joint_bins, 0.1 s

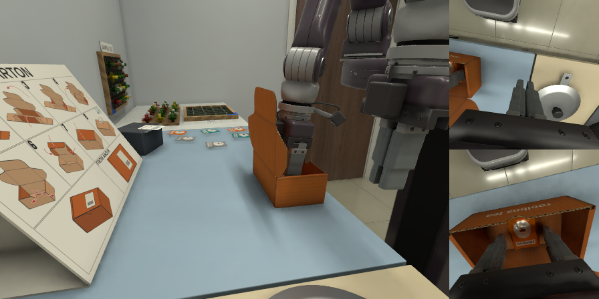R joints -39 44 38 70 -10 23 50, 425 84 33, 12 1 -99, 3 100 1, 69. L joints 19 37 3 127 8 9 -28, 380 296 121, 7 0 -100, 2 100 1, 6. Torso joints 711. Base. Camera 629 529 258, -16 -93 -34, -99 17 -2

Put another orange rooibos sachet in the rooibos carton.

128 128 128 128 128 128 128 220 128 128 128 128 128 128 128 22 128 128 128 128
